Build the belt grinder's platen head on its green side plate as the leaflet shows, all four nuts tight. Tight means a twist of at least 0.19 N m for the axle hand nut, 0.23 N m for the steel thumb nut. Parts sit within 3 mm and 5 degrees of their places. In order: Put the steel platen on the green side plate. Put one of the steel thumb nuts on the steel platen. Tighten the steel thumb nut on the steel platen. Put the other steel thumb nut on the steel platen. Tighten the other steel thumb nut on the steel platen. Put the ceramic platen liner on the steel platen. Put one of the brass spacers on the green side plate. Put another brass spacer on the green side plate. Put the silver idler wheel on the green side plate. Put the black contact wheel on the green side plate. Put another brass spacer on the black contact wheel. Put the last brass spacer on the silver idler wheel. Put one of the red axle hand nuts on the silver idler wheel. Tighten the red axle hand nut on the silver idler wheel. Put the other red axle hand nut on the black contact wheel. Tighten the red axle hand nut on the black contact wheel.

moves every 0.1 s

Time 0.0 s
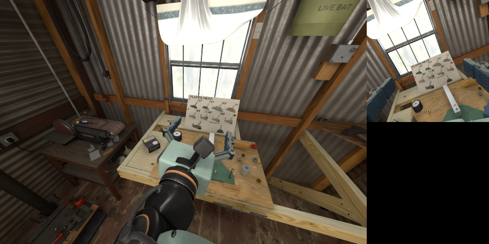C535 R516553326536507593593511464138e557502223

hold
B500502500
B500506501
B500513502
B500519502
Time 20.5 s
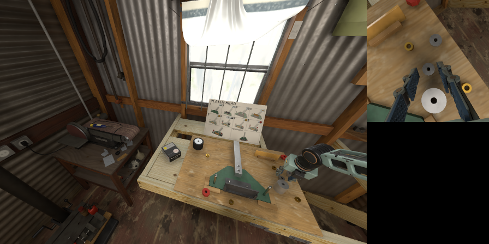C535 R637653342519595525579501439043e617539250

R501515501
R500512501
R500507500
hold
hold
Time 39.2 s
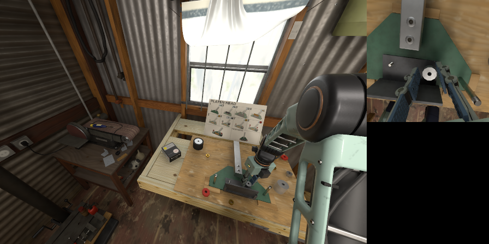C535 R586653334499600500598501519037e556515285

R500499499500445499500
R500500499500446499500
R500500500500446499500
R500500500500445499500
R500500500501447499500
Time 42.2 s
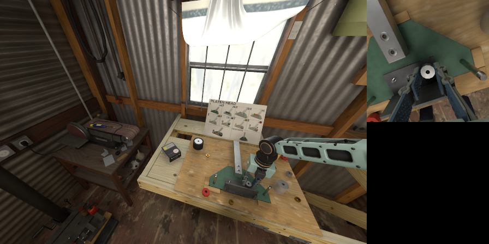C535 R586653334499600500589501455028e605530265

R500500501500536501500
R500500501500548501500e486490506
R500500501500552501500
R500500501500552501500
R500500501500553501500
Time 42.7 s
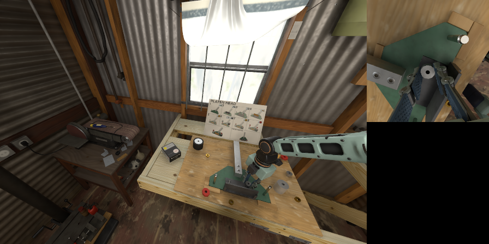C535 R586653334499600500524500403027e596524269

R500499501500553501500
R500499501501554501500
R500499501501553500500
R500499501500554501500
R500499501500553501500
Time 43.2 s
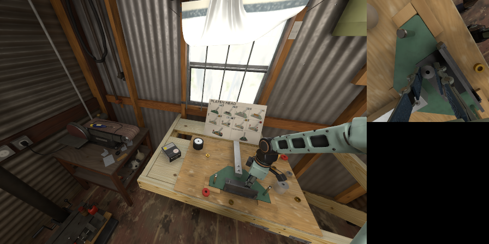C535 R586653333499600500430499429027e586519273

R500499501500552501500
R500499502500553501500e485495505
R499499502500553501500
R499499502500554501500
R499499502501554502500
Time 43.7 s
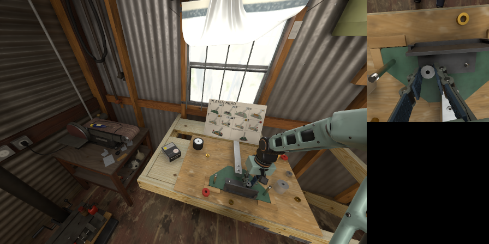C535 R586654333500600499402500522027e576516277

R499499502501554502500
R499499502501552502500
R499499502501553502500
R499499502501553502500
R498499503501553502500
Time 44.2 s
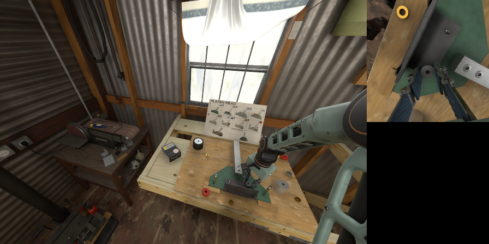C535 R586654333500600499467501595027e568515280

R498499503501553502500
R498499503501553502500e490499503
R498499503501553501500
R498499503501553501500
R498499503501553502500
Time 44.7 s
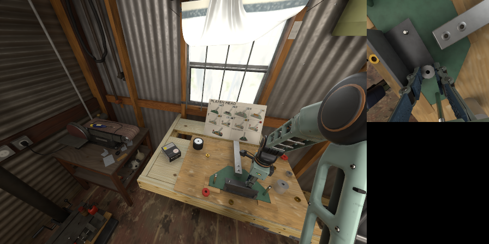C535 R586654333500600499563501577027e561515284

R498499504501553502500
R497499504501552501500
R497499504500554501500
R497499504500553502500
R497499504501549502500
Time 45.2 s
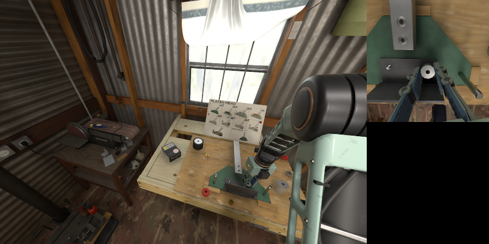C535 R587654333500600499599500486027e552516287

R498499504501530502500
hold
R498499504501501501500
hold
hold
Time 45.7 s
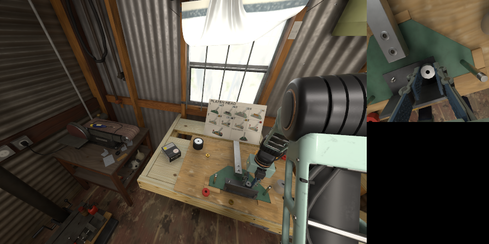C535 R587653333500600499591500459027e550516288

R498499504501496501510
R498499504501490501500
R498499504501474500500
R499501499500457499500
R500501498500450499500e519497492
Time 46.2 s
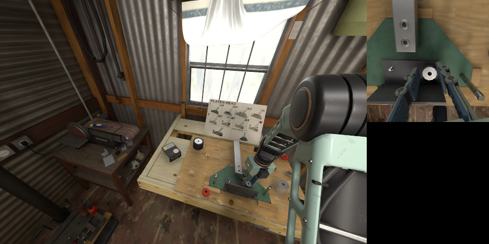C535 R586653334500600500600500506037e553515287

R500500499500449499500
R500500500500450500500
R500500499500450500500
R501500499501450499500
R500500500501450499500
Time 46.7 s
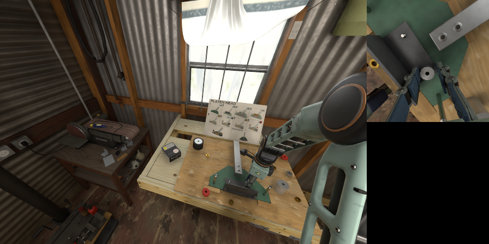C535 R586653334499600500552500586037e561514283

R500500500500449499500
R500500500500449499500
R500500499500449499500
R500500499500449499500
R500500500500450499500
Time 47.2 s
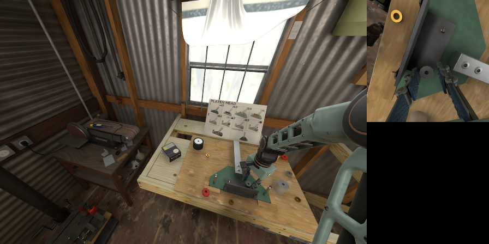C535 R586653333499600500458500591037e569515280

R501500500500450499500
R501500500500451499500e517502493
R500500500500449499500
R500500500500450499500
R500501500500449499500
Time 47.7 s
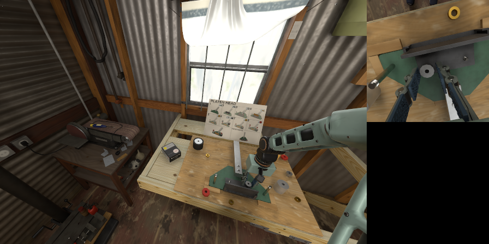C535 R586653334499600500402499518037e577516276

R500501499500449499500
R500500499500449499500
R500500500500450499500
R500500500500449499500
R501500500500449499500e520507492
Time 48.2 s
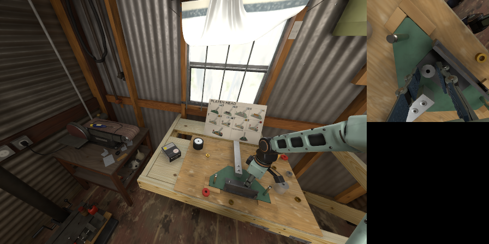C535 R586653334499600500430499428037e585518273

R500501499500453499480
R500501500500471500500
hold
R500499501500508500500
R500499501500521500500
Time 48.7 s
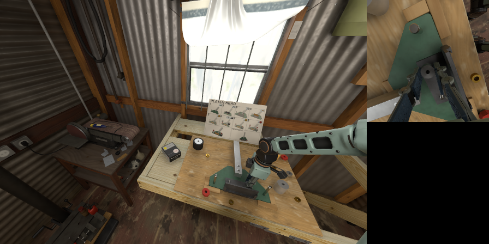C535 R586654333499600499451499413027e590520272

R500499501501536500500
R500499501501549501500
R500499501501553501500
R500499501500554501500
R500499501500554501500
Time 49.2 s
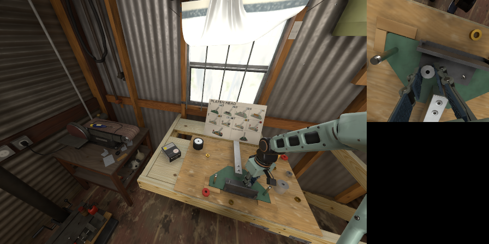C535 R586654333499600500401499486027e581517275

R500499501500555501500
R499499501500555502500
R499499502501553502500
R499499502501555502500
R499499502501554502500
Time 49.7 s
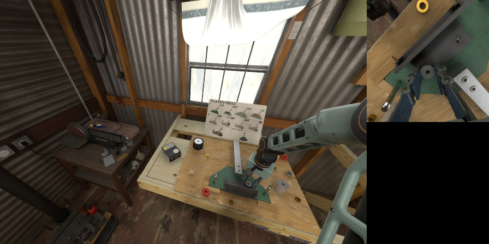C535 R586654333500600499438501579027e571515279

R498499502501553502500
R498499502501554502500e490499503
R498499503501553502500
R498499503501554502500
R498499503501555502500
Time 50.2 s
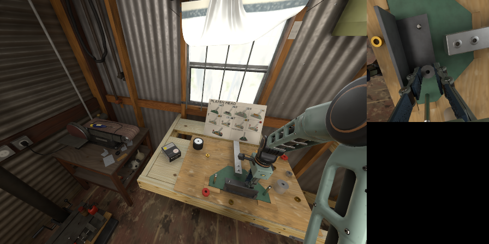C535 R587654333499600499536501593027e564515282

R497499503501554502500
R497499503501553501500
R497499504501554501500
R497499504501553502500
R497499504501554502500
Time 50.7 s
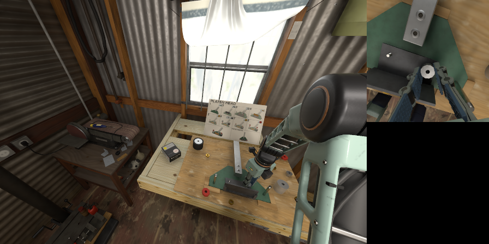C535 R586654333499600499598501518027e556515286

R497500504501554502500
R497500504501550502500
R498500504501532502500
R498500504501510501500
hold
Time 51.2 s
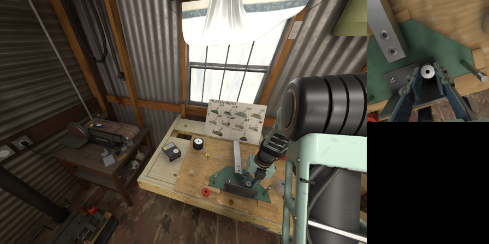C535 R586654333500600499592500460027e550516288

hold
R498500504501496501510
R498500504501491501500
R498500504501474501500
R500500500500457500500
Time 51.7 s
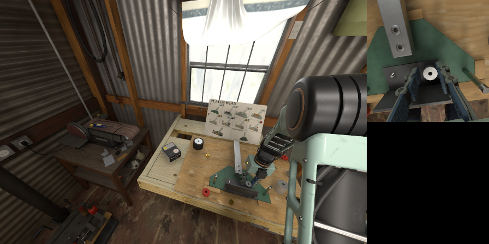C535 R586654334499600500599501487037e552516288

R501500499500450499500
R500500499501450499500e517497492
R500500499501450499500
R501499499500450499500
R500500500500449499500
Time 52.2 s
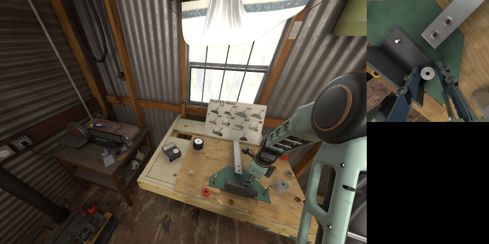C535 R586654334499600500567501574037e560515284

R500500500500450499500
R500500499500451499500
R500500500500450499500e516500493
R500500500500450499500
R501500500500450499500
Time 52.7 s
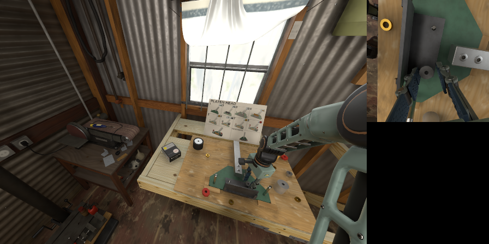C535 R586654334499600500478500598037e567515281

R500500499500449499500
R500500499500450499500
R500500500500449499500
R500501500500453499480
R500501500500471500500
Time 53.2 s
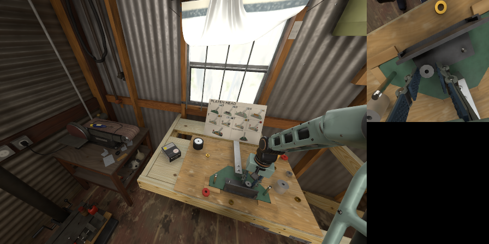C535 R586654334499600500410499543034e574515278

R500500500500491500500
R499500501500508500500
R499499501500521500500
R499499501501535501500
R498499501501547501500
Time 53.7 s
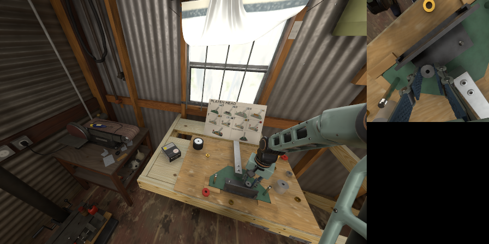C535 R586654333500600500430500571027e572515278

R498499501500553502500e489498505
R498499502500554502500
R497499502501553502500
R497499502501553502500
R497499503501553502500
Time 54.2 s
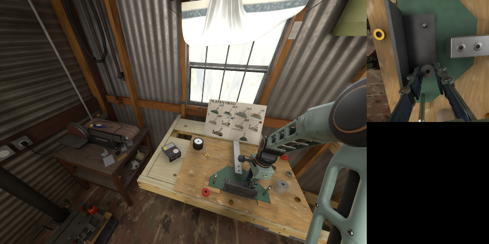C535 R587654333499600499522501598027e565515282

R497499503501549502500
R497499504501531501500
hold
R497499504
hold
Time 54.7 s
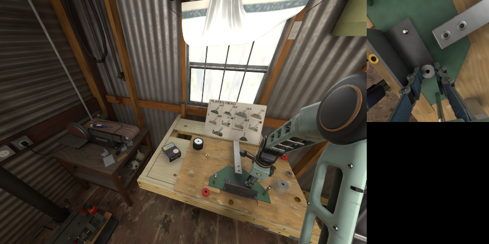C535 R587654333499600499555501584027e561515284

R497499504501504500500
R497499504501516501500
R497499504501526501500
R497499504501520501500
hold
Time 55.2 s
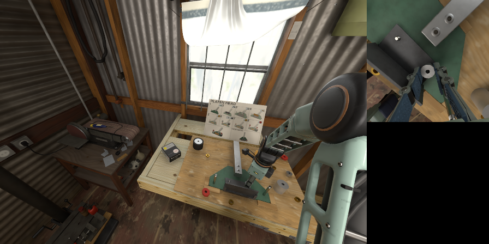C535 R587654333499600499574501568027e559515285

hold
R497499504502503501510
hold
R498500503501502500500
hold
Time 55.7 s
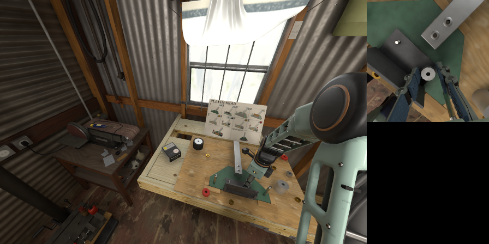C535 R586654334499600500575501566037e559515284

hold
hold
hold
R500500500500478500500
R500500500500457499500
R501499500500449499500
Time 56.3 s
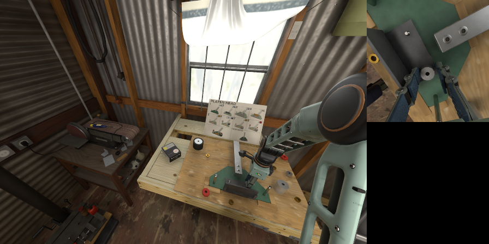C535 R586654334499600500542501591037e562515283

R500499500500449499500e516500492
R501500500500449499500
R501500499500448499500
R500500500500449499500
R500501500500450499500
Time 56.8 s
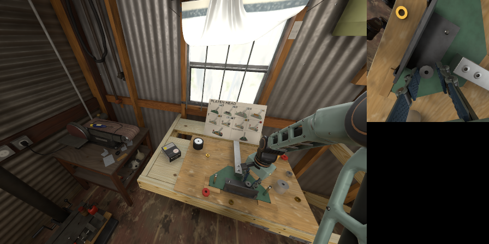C535 R586654334499600500448500585037e570515280

R500501500500449499500
R500500499500450499500
R500500499500449499500
R500500500500449499500e519503493
R500500500500449499500
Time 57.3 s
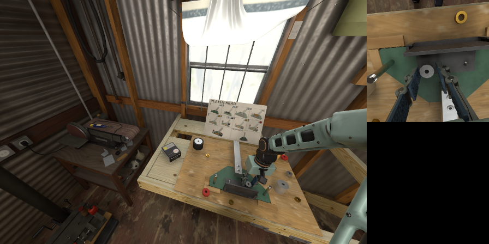C535 R586654334499600500400499504037e578516276

R501500500500450499500
R500501499500450499500
R500501500500450499500
R500500500500449499500
R500500499500449500500
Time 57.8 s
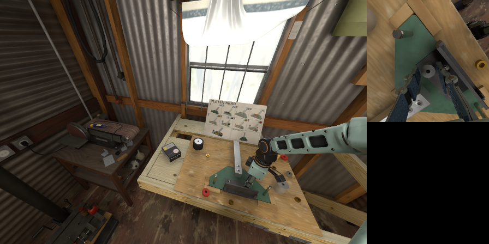C535 R586654334499600500440500420037e587519273

R501501499500449500500
R501501500500448499500
R500500500500448499500e519511493
R499500499500449499500
R500500500500450499500
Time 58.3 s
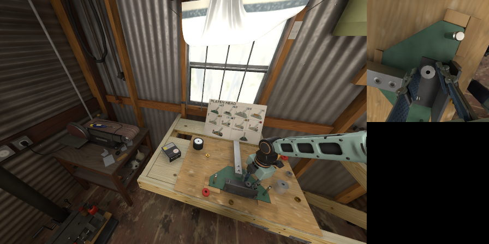C535 R586654333499600500533500405037e597524269

R500501500500453499500
R500501500500470500500
hold
hold
hold
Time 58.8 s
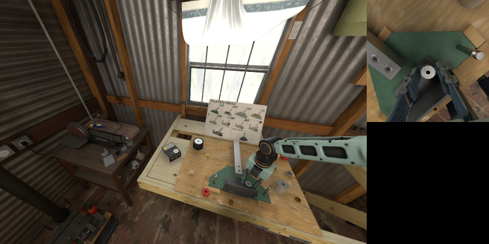C535 R586654334499600500564501423037e601527267

R501487500
R505475502500500499500
R518471508501501498500e499493487
R533474515502502497523
R544481520503502497500
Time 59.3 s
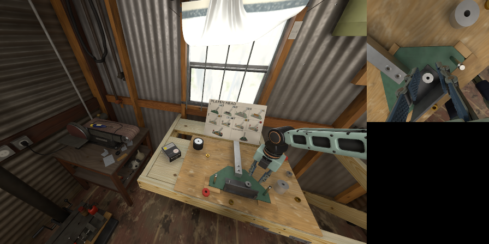C535 R596642338502600503563501422040e600524262

R547489522504502496500
R550493524504503495500
R550494523504503495500
R552495520504503495500
R554497515505503494500
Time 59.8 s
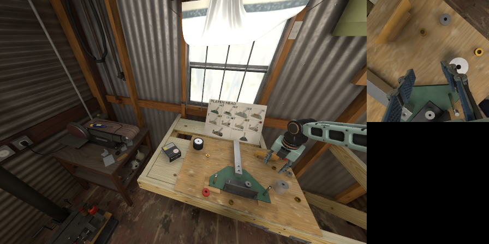C535 R624638350510599509559501419060e606530264

R554501507506503492500
R554505499506504491500e509506493
R554509494506505491500e509506491
R548513492506504492500e507506492
R532518493504503494500
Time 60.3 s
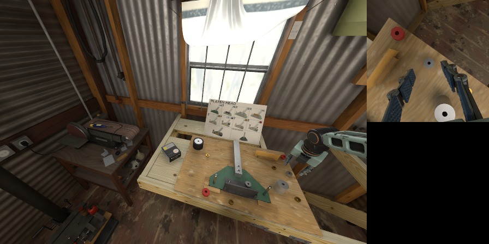C535 R652643348525595517553501415060e611535261

R514520497
R503513500
hold
R499500500
R499500500
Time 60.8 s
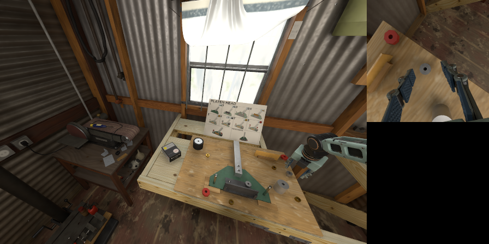C535 R654648347526595518552501415060e612537262

hold
hold
R499506503500498499483
R499513505500496499500
R499517505500496500500
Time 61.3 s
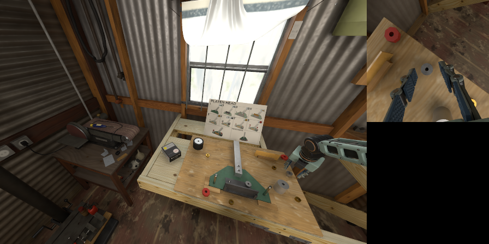C535 R653652349526595518556501417045e613538263

R500517504500497500500
R500515502
R500512501
hold
R500502500
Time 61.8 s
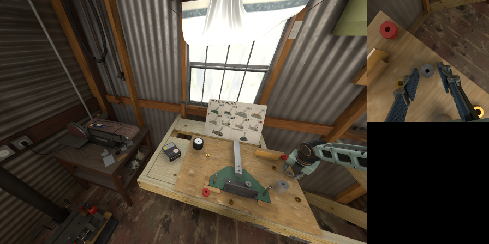C535 R653658350526595519557501418043e615542266

hold
R500500500500500500474
hold
hold
hold
hold
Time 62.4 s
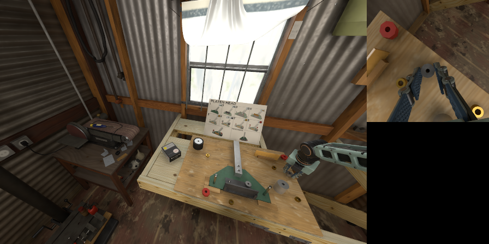C535 R653658350526595519557501418029e615542266

hold
hold
hold
R497489500500499500500
R491478499500498500500
R476474497500494500500
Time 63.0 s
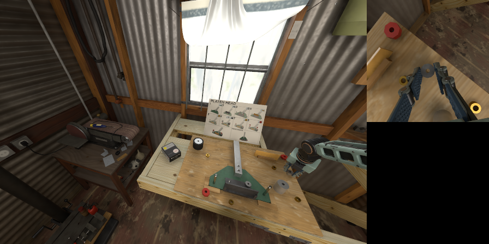C535 R651653349526595519558501419029e613539264

R461475495500491500500
R454476493500489500500e484474485
R451476494499488500500e484476484
R453479493499489501500
R451481494499489501500
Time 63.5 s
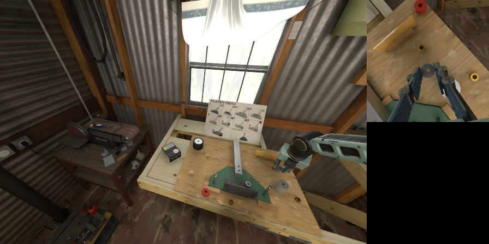C535 R628640347522594525573501432029e603525256

R449484493499488501500
R448488493499487501500
R449494494499487500500
R448499494499487500500
R446504494500487501500
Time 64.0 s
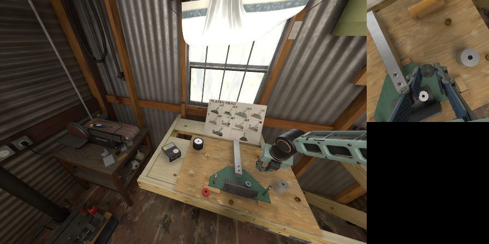C535 R600634343516594528587500451029e592515253

R448508493500487501500
R448512493500487501500
R450514494499488501500e493499512
R451517495499488501500e493501516
R457518495500489500500e492501519
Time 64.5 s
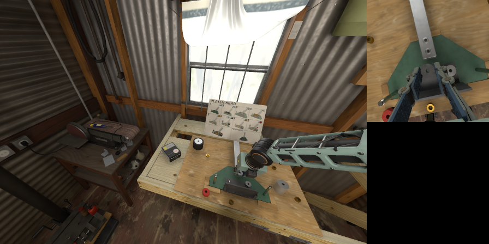C535 R572641340508595531596500473029e585512258

R472520497500493500500e496504520
R489520499
R498513500500499501500
hold
R500499499
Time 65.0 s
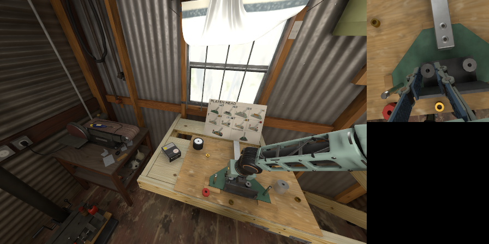C535 R564649339506595532598501480029e584515266

hold
R500500500
R501504499
R501509499
R501510500
